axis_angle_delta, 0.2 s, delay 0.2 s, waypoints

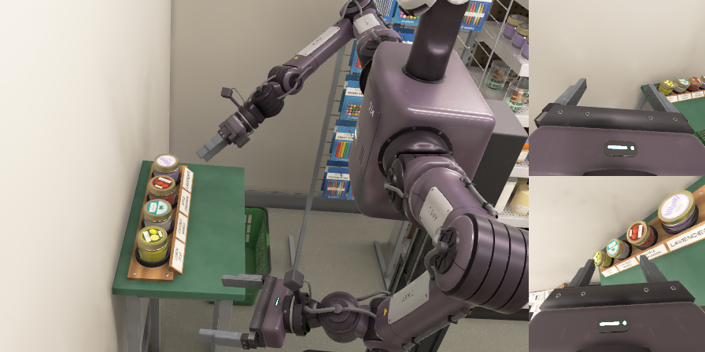R 461 -213 183, 69 41 -60, -10 -77 -63, 82. L 382 323 252, 94 -22 -27, -22 -98 2, 110. Base. Camera 373 943 1003, -5 -80 -60, -99 -3 11

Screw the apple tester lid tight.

done
